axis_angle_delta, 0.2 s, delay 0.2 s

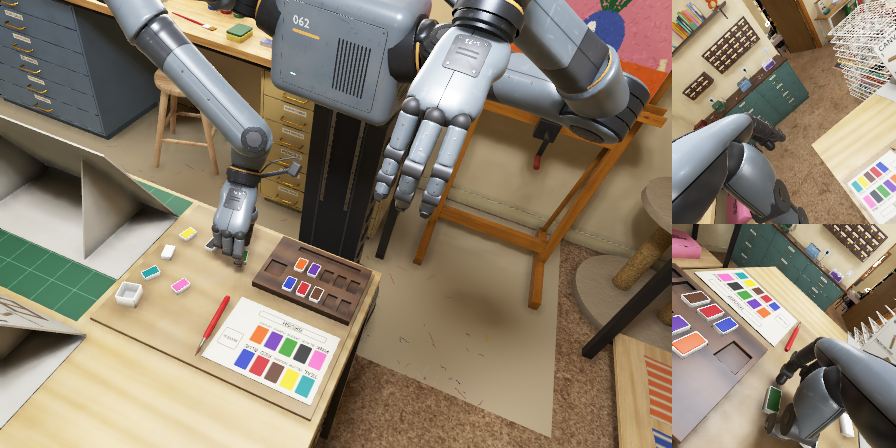R 431 -10 36, 0 0 -100, 98 20 0, 22, tips 17 20 124, 26 72 125, 6 44 75, -13 40 67. L 538 279 454, 0 0 -100, -100 0 0, 96, tips 17 13 122, 29 -106 123, 6 -107 125, -18 -107 121. Camera 949 338 742, -68 -21 -70, -42 90 14

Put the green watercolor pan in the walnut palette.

right position: 0.0 0.0 -0.7; rotation: 0.24 -0.81 -0.54 0.1; gripper: 1.9; thumb: 0.0 0.3 0.0; index: 0.0 -0.4 0.0; middle: 0.0 0.0 0.0; ring: 0.0 0.0 0.0
left position: 0.0 0.0 0.0
